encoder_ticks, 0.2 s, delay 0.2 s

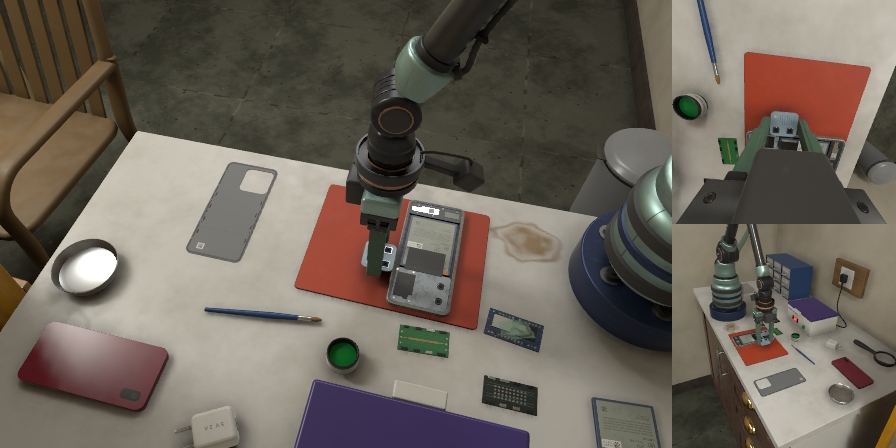R joints 37 25 129 26 8, 263 -195 27, 0 0 -100, -70 -71 0, 40. Camera 504 103 582, -31 -52 -80, -86 51 0
2465,2329,3512,2347,2140,40

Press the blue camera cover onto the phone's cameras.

2390,2225,3666,2298,2229,37
